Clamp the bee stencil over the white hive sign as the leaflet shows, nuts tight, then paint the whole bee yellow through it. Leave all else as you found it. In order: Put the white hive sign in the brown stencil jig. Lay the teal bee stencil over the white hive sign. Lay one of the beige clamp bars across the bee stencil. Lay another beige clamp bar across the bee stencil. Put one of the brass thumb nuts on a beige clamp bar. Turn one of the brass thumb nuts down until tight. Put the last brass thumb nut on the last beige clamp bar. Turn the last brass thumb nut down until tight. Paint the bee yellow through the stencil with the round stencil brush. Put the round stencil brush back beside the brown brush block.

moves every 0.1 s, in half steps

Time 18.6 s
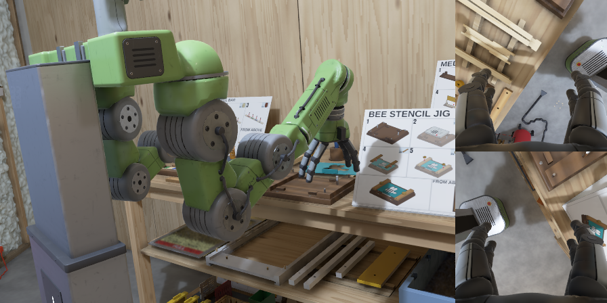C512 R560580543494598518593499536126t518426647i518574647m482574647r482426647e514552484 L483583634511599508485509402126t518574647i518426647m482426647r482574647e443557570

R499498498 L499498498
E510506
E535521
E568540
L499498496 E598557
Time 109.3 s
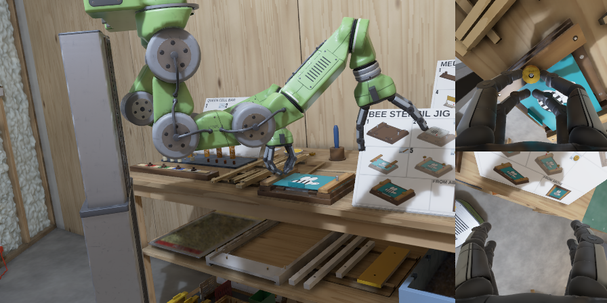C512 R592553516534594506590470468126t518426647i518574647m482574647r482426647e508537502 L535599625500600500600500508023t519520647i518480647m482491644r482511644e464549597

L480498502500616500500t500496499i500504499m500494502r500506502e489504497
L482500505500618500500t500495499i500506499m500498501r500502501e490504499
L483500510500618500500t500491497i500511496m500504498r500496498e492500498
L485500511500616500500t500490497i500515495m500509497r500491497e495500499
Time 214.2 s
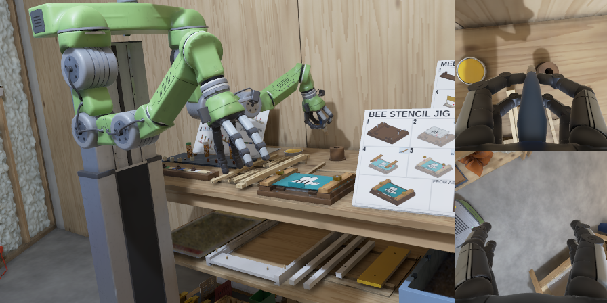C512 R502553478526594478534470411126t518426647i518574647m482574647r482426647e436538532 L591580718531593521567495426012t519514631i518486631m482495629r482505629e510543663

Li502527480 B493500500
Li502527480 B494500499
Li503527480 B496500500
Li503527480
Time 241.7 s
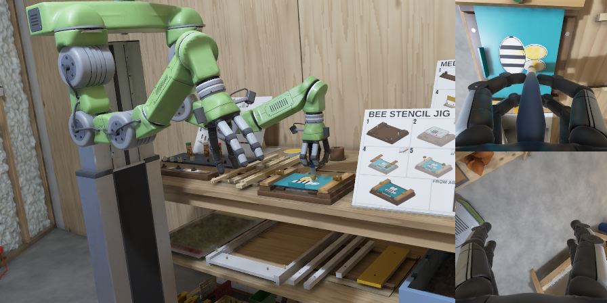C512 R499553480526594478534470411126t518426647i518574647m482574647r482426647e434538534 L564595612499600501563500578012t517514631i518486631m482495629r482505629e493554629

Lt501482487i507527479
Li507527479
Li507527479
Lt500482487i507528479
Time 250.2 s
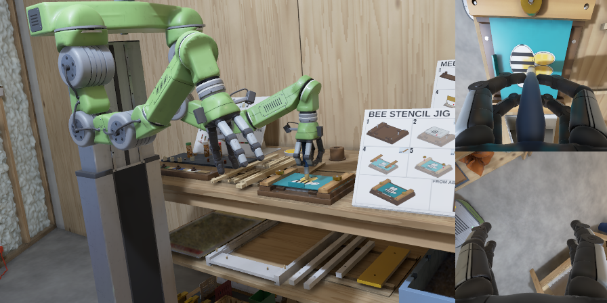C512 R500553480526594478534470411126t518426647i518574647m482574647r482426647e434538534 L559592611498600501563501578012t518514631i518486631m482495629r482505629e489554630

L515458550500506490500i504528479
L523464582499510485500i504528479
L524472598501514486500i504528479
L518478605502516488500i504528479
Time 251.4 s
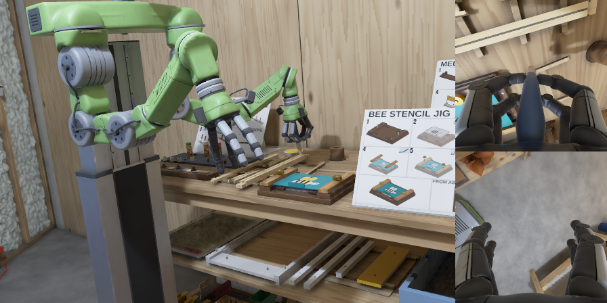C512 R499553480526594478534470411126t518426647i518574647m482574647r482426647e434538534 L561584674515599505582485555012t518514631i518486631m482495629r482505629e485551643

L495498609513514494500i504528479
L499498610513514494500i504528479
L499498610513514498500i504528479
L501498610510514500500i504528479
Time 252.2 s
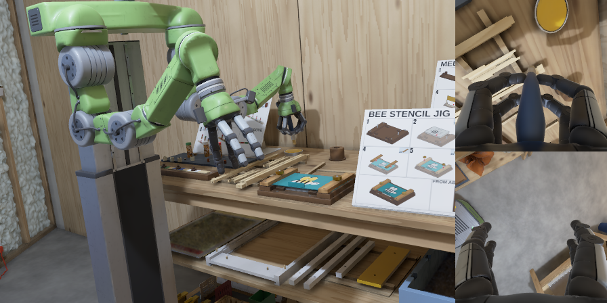C512 R500553480526594478534470411126t518426647i518574647m482574647r482426647e434538534 L562585720513598511592483536012t518514631i518486631m482495629r482505629e497545662

L503514609495514513500i504528479
L502524606493514515500i504528479
L501536602493512515500i504528479
L501538588493512513500i504528479e547432582
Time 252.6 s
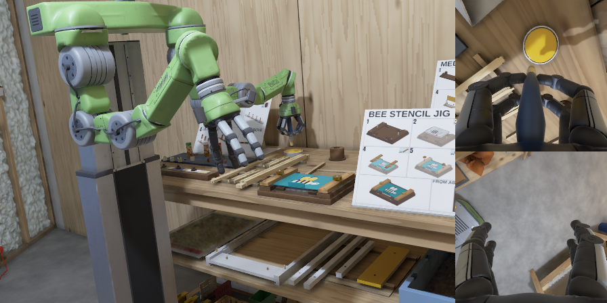C512 R500553480526594478534470411126t518426647i518574647m482574647r482426647e434538534 L562592742502600504596497527012t518514631i518486631m482495629r482505629e507535680

L502538562494508509500i504528479e537444562
L501532535497504506500i503528479
L500532512i503528479
L500520500i503528479
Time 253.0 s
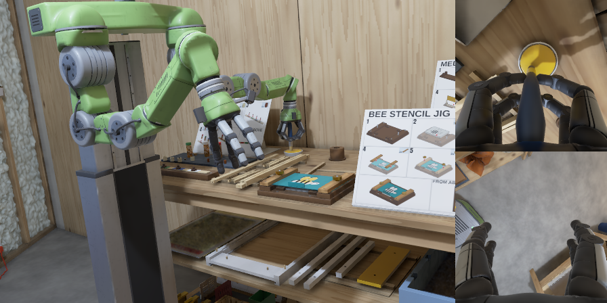C512 R500553480526594478534470411126t518426647i518574647m482574647r482426647e434538534 L563599749498600501597502524012t518514631i518486631m482495629r482505629e513527690

L499512496i503528479
Li503528479e497520495
Li503528479
Li503528479
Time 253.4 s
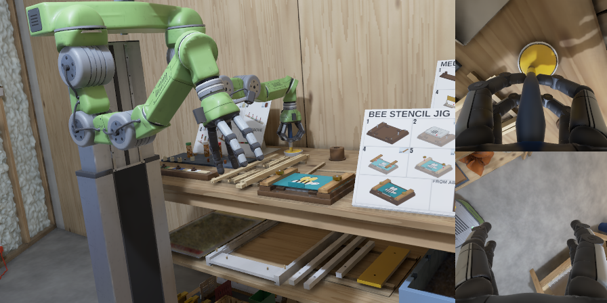C512 R499553480526594478534470411126t518426647i518574647m482574647r482426647e434538534 L563599748499600502597501524012t518514631i518486631m482495629r482505629e513529690

Li503528479
L497496495i503528479
L497478493500500498500i503528479
L500458480503498496500i503528479e487518475
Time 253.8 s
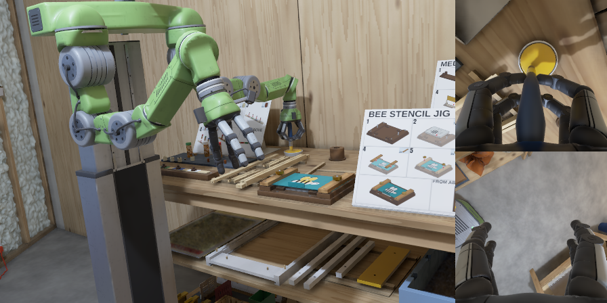C512 R500553480526594478534470411126t518426647i518574647m482574647r482426647e434538534 L563596748499600502597500524012t518514631i518486631m482495629r482505629e512529689

L498448447506494491500i503528479e474548446
Re500502500 L496450414509490485500i503528479e460560421
L496456395511488484500i503528479
L497464387509486485500i503528479
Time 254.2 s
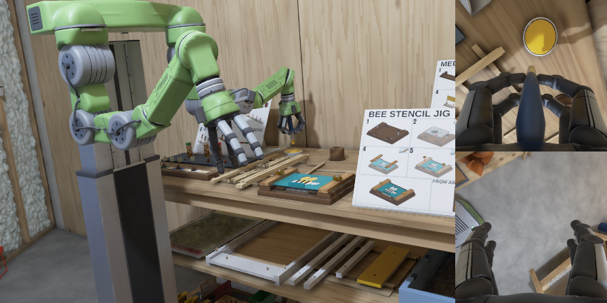C512 R499553480526594478534470411126t518426647i518574647m482574647r482426647e434538534 L563587731509599510594488531012t518514631i518486631m482495629r482505629e504540674

L498476385505486487500i503528479
L498486385501486486500i503528479
L500496384498486489500i503528479
L500498384496486491500i503528479
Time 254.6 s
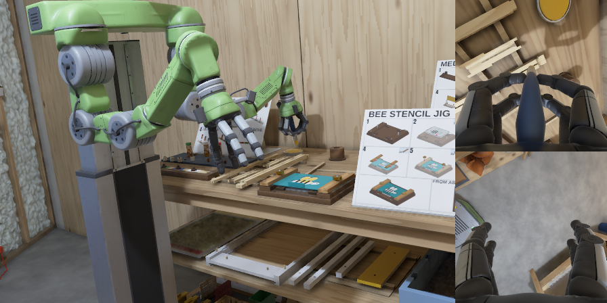C512 R500553480526594478534470411126t518426647i518574647m482574647r482426647e434538534 L563584707518597514589478539012t518514631i518486631m482495629r482505629e494549657

L500498384493486495500i503528479
L498500384490486498500i503528479
L498500384488486500500i503528479
L501500382487486502500i503528479
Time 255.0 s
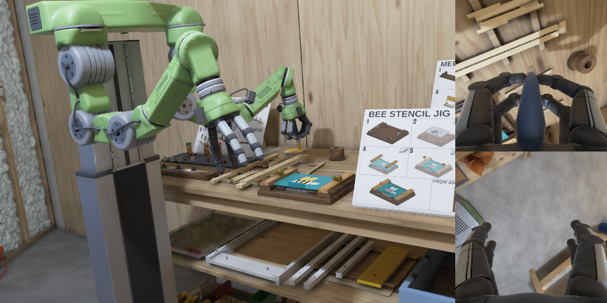C512 R500553480526594478534470411126t518426647i518574647m482574647r482426647e434538534 L563584683519598510584479549012t518514631i518486631m482495629r482505629e488553647

L500500384487486506500i503528479
L500500384486486508500i503528479
L500500384486486508500i503528479
L502500382489484506500i503528479
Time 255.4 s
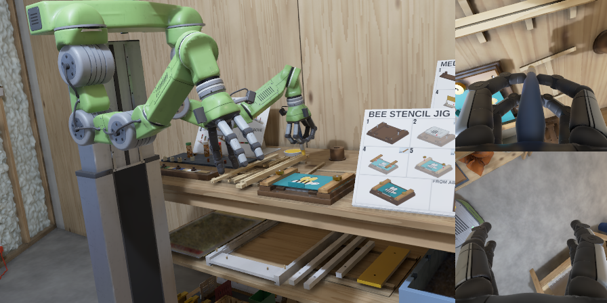C512 R500553480526594478534470411126t518426647i518574647m482574647r482426647e434538534 L563584659514599504580487559012t518514631i518486631m482495629r482505629e485553641

L504500383491484506500i503528479
L506500383491486506500i503528479
L510498384491486502500i503528479
L510502384492486500500i503528479
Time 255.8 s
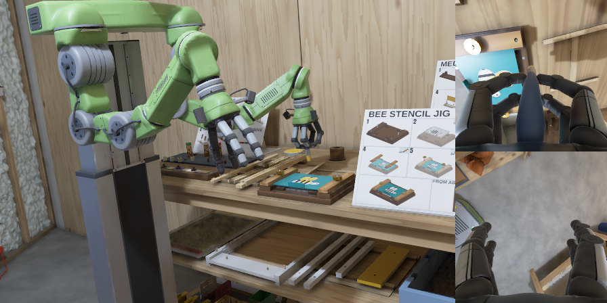C512 R499553480526594478534470411126t518426647i518574647m482574647r482426647e434538534 L564584635511599501573491568012t518514631i518486631m482495629r482505629e487553636

L508506385493486503500i503528479
L504512387497486507500i503528479
L495520387498486512500i502528479
L490526394499486514500i502528479
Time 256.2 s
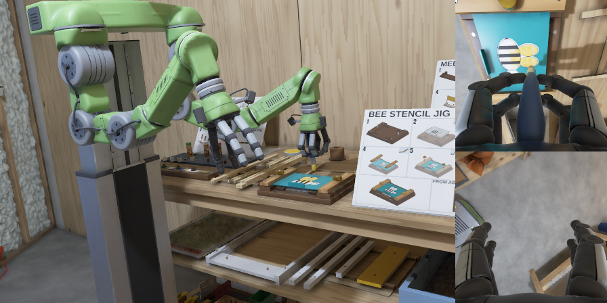C512 R499553480526594478534470411126t518426647i518574647m482574647r482426647e434538534 L564588612505600500566497575012t518514631i518486631m482495629r482505629e491554630

L488530414499488514500i502528479
L491530441500492512500i502528479
L494530470i502528479
L493526493i502528479
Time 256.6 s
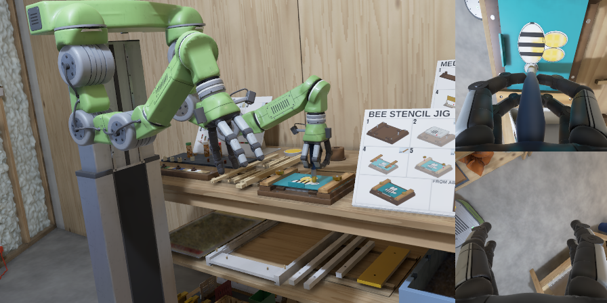C512 R500553480526594478534470411126t518426647i518574647m482574647r482426647e434538534 L563594601497600501563501578012t518514631i518486631m482495629r482505629e495555625

L491514504i502528479
L487504506i502528479
L488504498i502528479
L496504489i502528479
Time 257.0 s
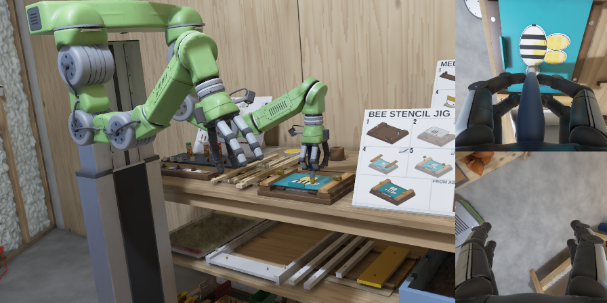C512 R499553480526594478534470411126t518426647i518574647m482574647r482426647e434538534 L561595601498600501563500578012t518514631i518486631m482495629r482505629e494556626

L507504487i502528479
L512504492i502527479
L514504501i502528479
L510504510i502528479
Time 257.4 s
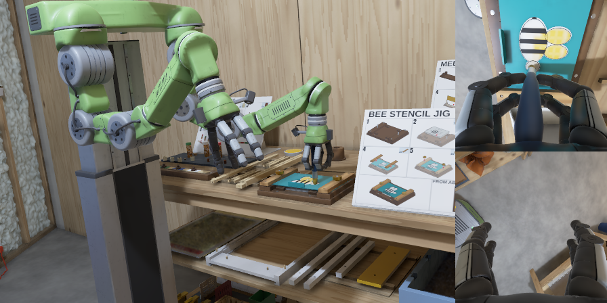C512 R499553480526594478534470411126t518426647i518574647m482574647r482426647e434538534 L564595600498600501563501578012t518514631i518486631m482495629r482505629e496556625

L503504517i502528479
L494504519i502528479
L487504516i502528479
L482504509i502528479
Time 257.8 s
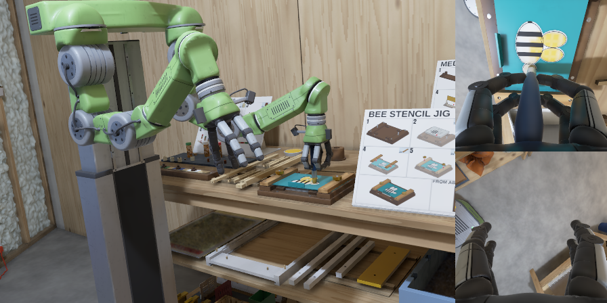C512 R499553480526594478534470411126t518426647i518574647m482574647r482426647e434538534 L563595603498600500563501578012t518514631i518486631m482495629r482505629e495556626

L482504499i502528479
L486504489i502528479
L495504485i502528479
L505504487i502528479
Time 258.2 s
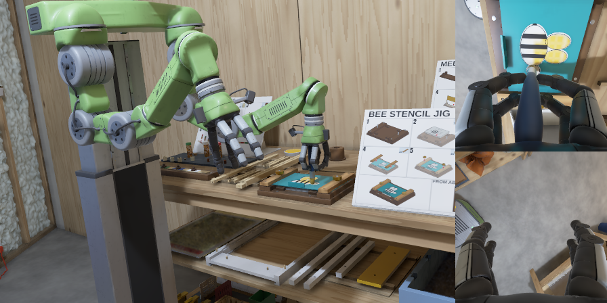C512 R499553480526594478534470411126t518426647i518574647m482574647r482426647e434538534 L562595601498600501563500578012t518514631i518486631m482495629r482505629e494556626

L512504492i502528479
L514504501i502528479
L510504510i502528479
L505504517i502528479
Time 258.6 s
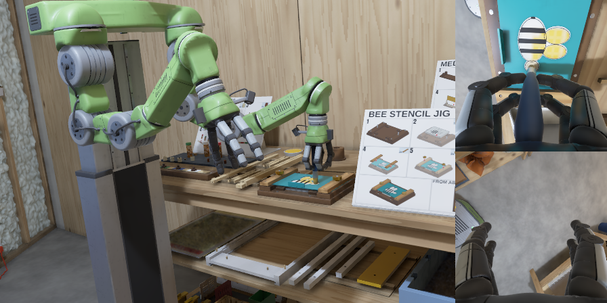C512 R499553480526594478534470411126t518426647i518574647m482574647r482426647e434538534 L564595601498600501563501578012t518514631i518486631m482495629r482505629e497556625

L494504519i502528479
L487504516i502528479
L482504509i502528479
L482504499i502528479
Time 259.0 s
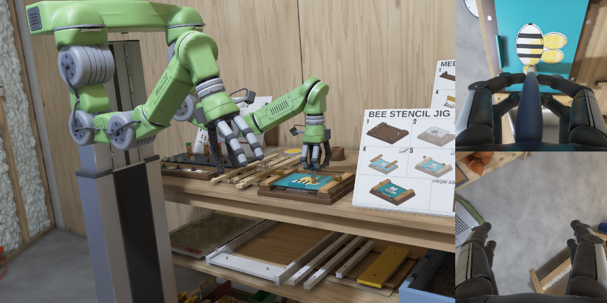C512 R499553480526594478534470411126t518426647i518574647m482574647r482426647e434538534 L562595603498600500563501578012t518514631i518486631m482495629r482505629e494556626

L488504489i502528479
L495504485i502528479
L505504487i502528479
L512504492i501528479
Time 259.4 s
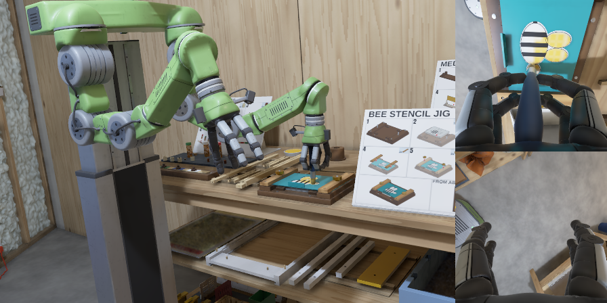C512 R499553480526594478534470411126t518426647i518574647m482574647r482426647e434538534 L562595600498600501563501578012t518514631i518486631m482495629r482505629e495556625

L514504501i501528479
L510504510i501528479
L503504517i501528479
L498504520i501528479
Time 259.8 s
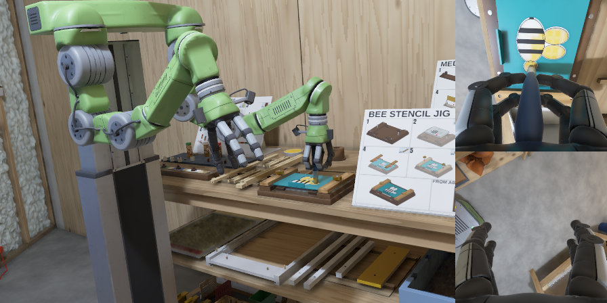C512 R499553479526594478534470411126t518426647i518574647m482574647r482426647e434538534 L564595601498600500563501578012t518514631i518486631m482495629r482505629e496556625

Li501528479
Li501528479
Li501528479
hold
L497502504
L497494504
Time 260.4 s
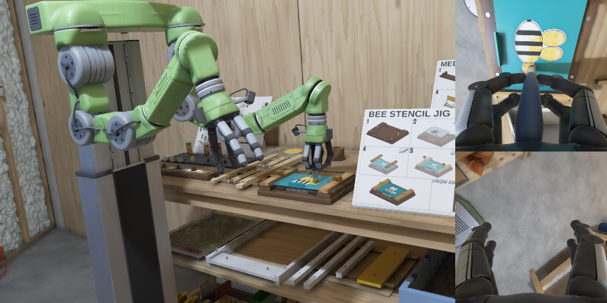C512 R499553480526594478534470411126t518426647i518574647m482574647r482426647e434538534 L564595603498600500563501578012t518514631i518486631m482495629r482505629e496556626

L493486505
L480486506
L468494508
L462498507
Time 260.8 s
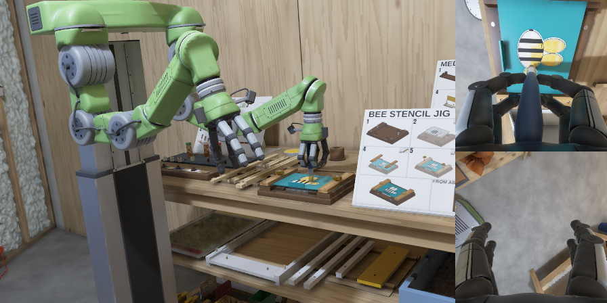C512 R500553480526594478534470411126t518426647i518574647m482574647r482426647e434538534 L560593604498600500563501578012t518514631i518486631m482495629r482505629e493555627

L466500506
L481510504
L495516503
L512512502
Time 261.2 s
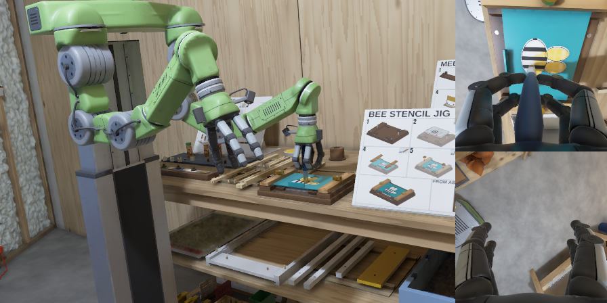C512 R499553480526594478534470411126t518426647i518574647m482574647r482426647e434538534 L557595604498600501563501578012t518514631i518486631m482495629r482505629e489557628

L515504505
L508504514
L494504519
L483504513
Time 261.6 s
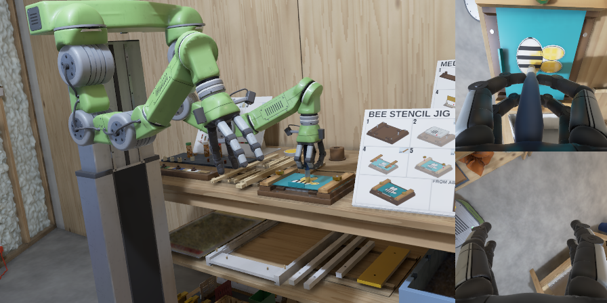C512 R499553480526594478534470411126t518426647i518574647m482574647r482426647e434538534 L558595607498600500563501578012t518514631i518486631m482495629r482505629e490557628

L477504502
L475504491
L481504484
L492504480
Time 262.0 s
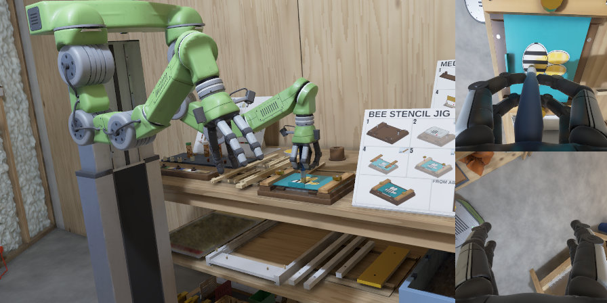C512 R499553480526594478534470411126t518426647i518574647m482574647r482426647e434538534 L555595605498600501563500578012t518514631i518486631m482495629r482505629e487557628

L505504483
L516504491
L520504502
L518504514
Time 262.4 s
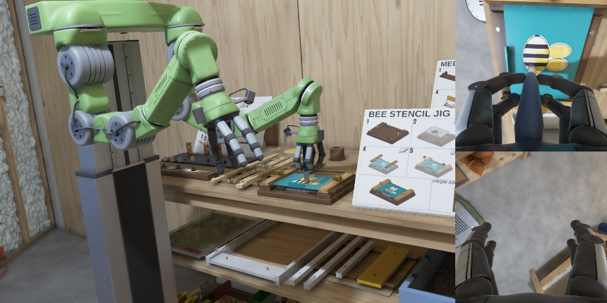C512 R499553480526594478534470411126t518426647i518574647m482574647r482426647e434538534 L558595603498600501563501578012t518514631i518486631m482495629r482505629e490557627

L510504520
L497504524
L486504520
L478504508
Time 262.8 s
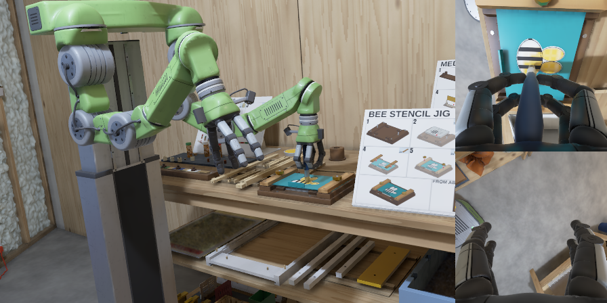C512 R499553480526594478534470411126t518426647i518574647m482574647r482426647e434538534 L558595607498600500563501578012t518514631i518486631m482495629r482505629e490557628

L476504497
L478504486
L486504479
L498504481
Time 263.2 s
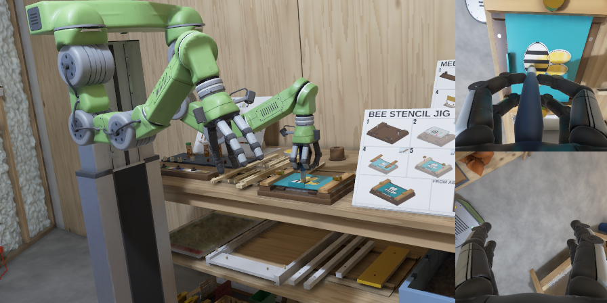C512 R499553480526594478534470411126t518426647i518574647m482574647r482426647e434538534 L555595604498600501563500578012t518514631i518486631m482495629r482505629e487557628

L511504488
L519504498
L521504508
L517504518
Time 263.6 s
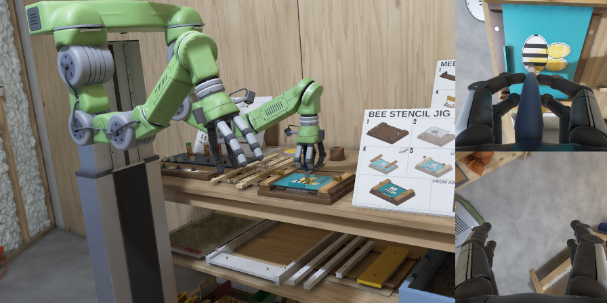C512 R499553480526594478534470411126t518426647i518574647m482574647r482426647e434538534 L558595604498600501563501578012t518514631i518485631m482495629r482505629e491557627

L506504524
L492504523
L481504515
L475504501
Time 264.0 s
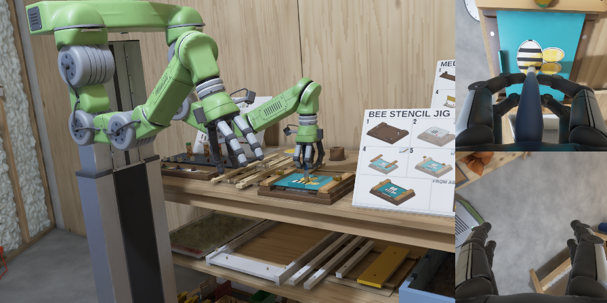C512 R499553480526594478534470411126t518426647i518574647m482574647r482426647e434538534 L557595607498600500563501578012t518514631i518486631m482495629r482505629e489557628

L476504489
L479504482
L486504479
L492504486
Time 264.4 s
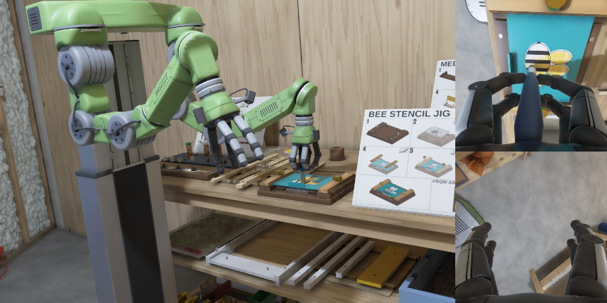C512 R499553480526594478534470411126t518426647i518574647m482574647r482426647e434538534 L554595603498600501563500578012t518514631i518486631m482495629r482505629e487557628

L497504493
L505504497
L511504498
L515504499
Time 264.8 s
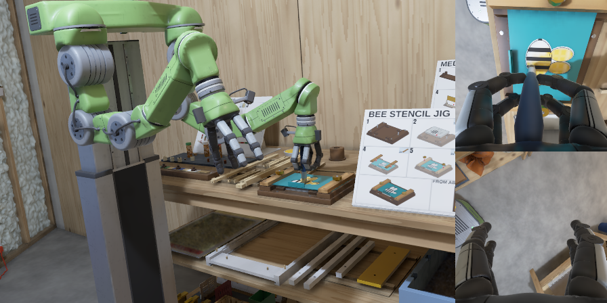C512 R499553480526594478534470411126t518426647i518574647m482574647r482426647e434538534 L555595603498600501563501578012t518514631i518486631m482495629r482505629e488557627

L512504502
L500504502
L489504502
L483504503
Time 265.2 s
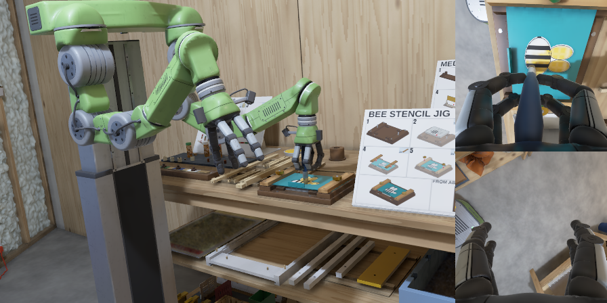C512 R500553480526594478534470411126t518426647i518574647m482574647r482426647e434538534 L556595603498600501563501578012t518514631i518486631m482495629r482505629e489557627

L483504505
L493504503
L506504499
L512504500
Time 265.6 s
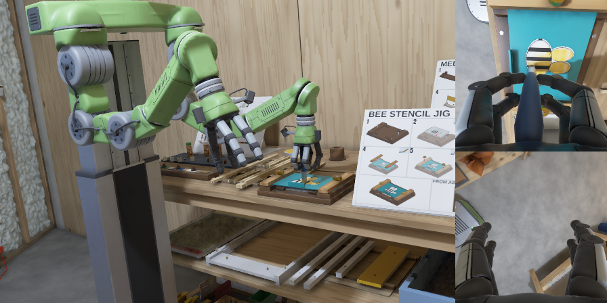C512 R499553480526594478534470411126t518426647i518574647m482574647r482426647e434538534 L555595603498600501563501578012t518514631i518486631m482495629r482505629e488557627

L512504502
L502504502
L489504502
L483504503
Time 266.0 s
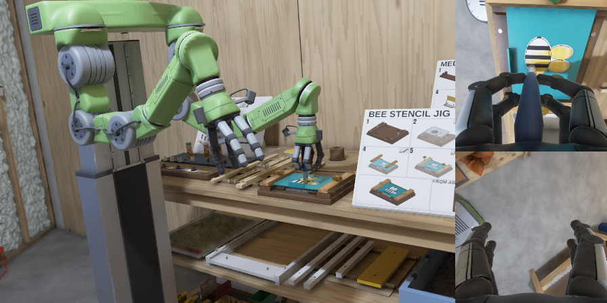C512 R500553480526594478534470411126t518426647i518574647m482574647r482426647e434538534 L556595603498600501563501578012t518514631i518486631m482495629r482505629e489557627

L481504504
hold
hold
hold
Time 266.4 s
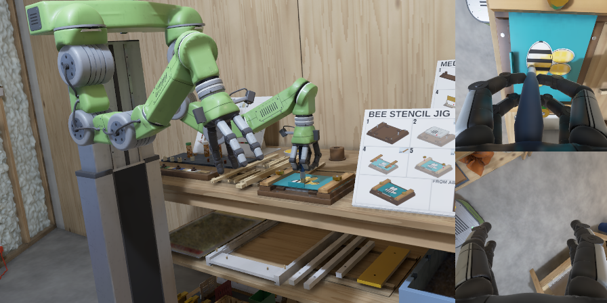C512 R499553480526594478534470411126t518426647i518574647m482574647r482426647e434538534 L554595603498600500563501578012t518514631i518486631m482495629r482505629e487558628

L499484504
L504464513500500500500
L521454541500506492500
L537462574499510485500
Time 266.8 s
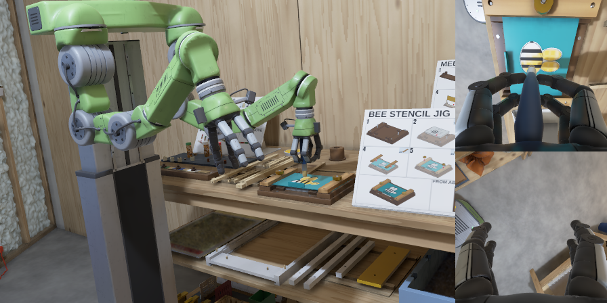C512 R500553480526594478534470411126t518426647i518574647m482574647r482426647e434538534 L557588608502600500565499576012t518514631i518486631m482495629r482505629e487554629

L542472598499512485500
L538478607500514488500
L525484613502514490500
L508490616503514494500
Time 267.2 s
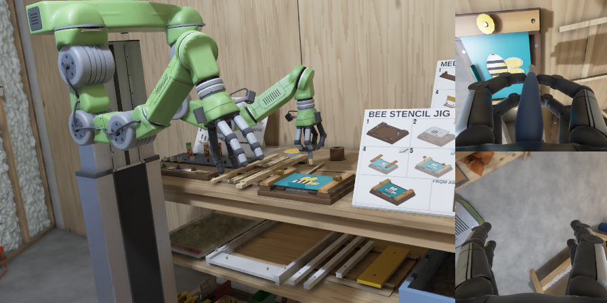C512 R500553480526594478534470411126t518426647i518574647m482574647r482426647e434538534 L565584631509600499571494570012t518514631i518486631m482495629r482505629e489553634

L494496617505514497500
L486498615507514497500
L481498617509514498500
L481498617511514496500
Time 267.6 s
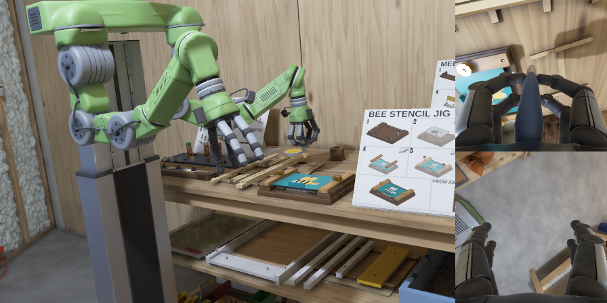C512 R499553480526594478534470411126t518426647i518574647m482574647r482426647e434538534 L563584655511599502578490562012t518514631i518486631m482495629r482505629e487552639

L481498617511514494500t501482488i499528478
L481500617512514492500
L484500615514514492500
L483498617513516494500
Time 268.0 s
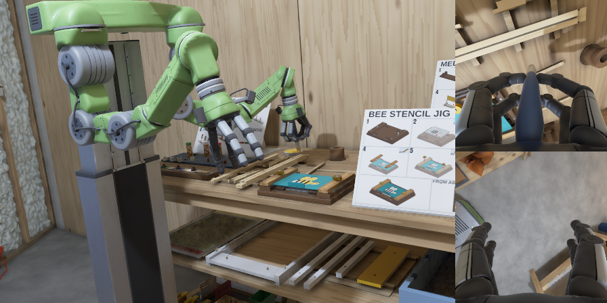C512 R499553480526594478534470411126t518426647i518574647m482574647r482426647e434538534 L560584679516598507583482552012t519514631i518486631m482495629r482505629e486553644

L490498616513516496500
L496498617513514498500
L500500616510514502500
L504498617507514505500
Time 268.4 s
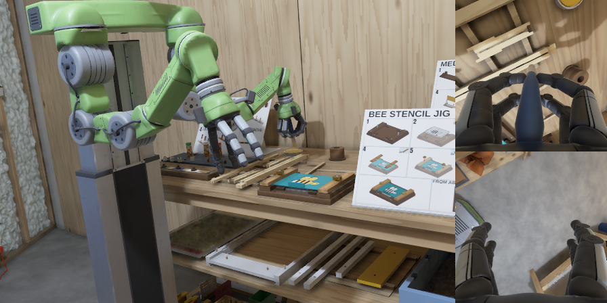C512 R499553480526594478534470411126t518426647i518574647m482574647r482426647e434538534 L560584703517598511589480541012t519514631i518486631m482495629r482505629e490552652

L506498617504514509500
L504500617502514511500
L504510617500514512500
L505522613495514513500
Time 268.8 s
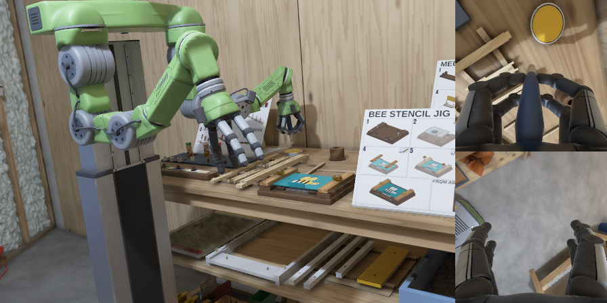C512 R500553480526594478534470411126t518426647i518574647m482574647r482426647e434538534 L561586728510599509594488532012t519514631i518486631m482495629r482505629e500544668

L505530609493514515500
L507536601491512517500
L505538578493510513500
Re502502500 L502538553497506507500e531442553
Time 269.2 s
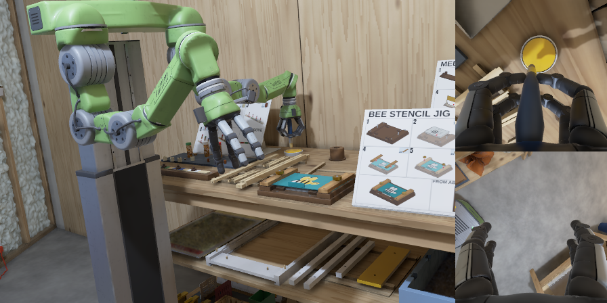C512 R500553480526594478534470411126t518426647i518574647m482574647r482426647e434538534 L562595746499600502597501524012t519514631i518486631m482495629r482505629e511532686

L499534524
L499526506
L499518496502500498500
hold
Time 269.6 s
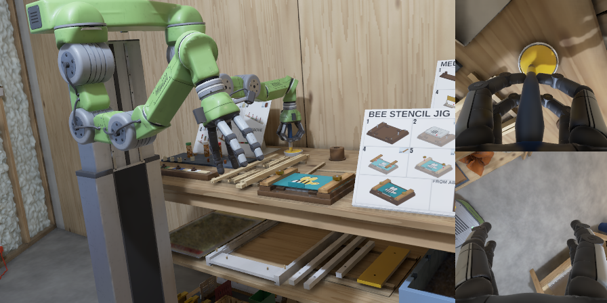C512 R499553480526594478534470411126t518426647i518574647m482574647r482426647e434538534 L562599749499600502597501524012t519514631i518486631m482495629r482505629e513528689

hold
hold
L499484496
L498466487500500498500
